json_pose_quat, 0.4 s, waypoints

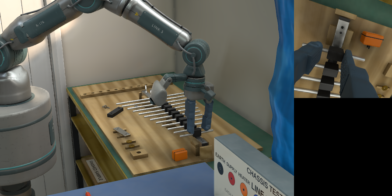R 606 -362 88, -7 -1 -100, -99 -12 7, 37. Base. Camera 177 -1748 707, 19 92 -33, 97 -22 -5
{"arm": {"position": [0.606, -0.362, 0.088], "rotation": [0.029, 0.749, -0.662, -0.022], "gripper": 0.037}, "base": [0.000, 0.000, 0.000]}

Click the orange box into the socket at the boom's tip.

{"arm": {"position": [0.601, -0.367, 0.111], "rotation": [0.026, 0.600, -0.800, -0.015], "gripper": 0.054}}
